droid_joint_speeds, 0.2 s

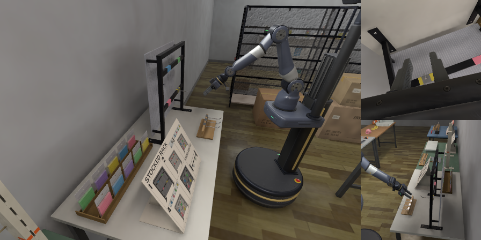R joints 5 36 92 12 8 -3, 647 -44 239, 68 -3 -73, 18 97 13, 34. Torso joints 510. Base. Camera 865 1133 749, -3 -85 -53, -100 3 1

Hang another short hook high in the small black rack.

[-0.13, 0.18, 0.46, 0.35, -0.74, -0.26, 0.69, 0.000, 0.000, 0.000, 0.00]
